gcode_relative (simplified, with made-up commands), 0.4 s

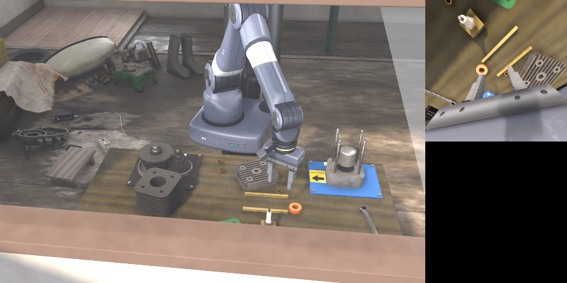R 422 319 95, 0 -1 -100, -22 -97 1, 52. Base. Camera 1474 539 961, -76 -32 -56, -37 93 -2

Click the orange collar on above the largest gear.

G91 G1 X3.7 Y44.9 Z-40.6 A0.4 B0.0 C-1.4 S51.5
